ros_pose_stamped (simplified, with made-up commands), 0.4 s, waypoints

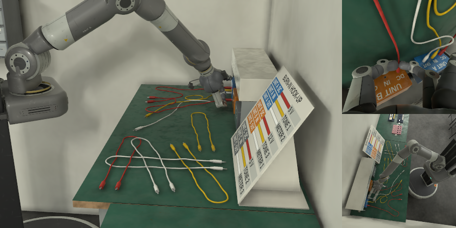R 818 -70 21, 58 10 -81, 49 76 44, 0, tips 0 -13 157, 30 126 156, 0 9 160, -30 123 159. Base. Camera -121 -1391 560, 43 83 -35, 89 -46 0
pose: {position: {x: 0.8175, y: -0.0699, z: 0.0209}, orientation: {x: 0.317, y: 0.897, z: 0.149, w: 0.270}}
gripper: {position: 0.0000}
thumb: {thumb_x: 0.0000, thumb_y: -0.0132, thumb_z: 0.1572}
index: {index_x: 0.0303, index_y: 0.1258, index_z: 0.1559}
middle: {middle_x: 0.0000, middle_y: 0.0091, middle_z: 0.1597}
ring: {ring_x: -0.0303, ring_y: 0.1227, ring_z: 0.1589}
base: {forward: 0.0000, left: 0.0000, turn_left: 0.000}

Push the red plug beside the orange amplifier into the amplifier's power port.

pose: {position: {x: 0.8311, y: -0.0806, z: 0.0236}, orientation: {x: 0.317, y: 0.896, z: 0.149, w: 0.273}}
gripper: {position: 0.0004}
thumb: {thumb_x: 0.0000, thumb_y: 0.0019, thumb_z: 0.1470}
index: {index_x: 0.0303, index_y: 0.1263, index_z: 0.1558}
middle: {middle_x: 0.0000, middle_y: -0.0161, middle_z: 0.1415}
ring: {ring_x: -0.0303, ring_y: 0.1258, ring_z: 0.1563}
base: {forward: -0.0001, left: 0.0000, turn_left: 0.000}
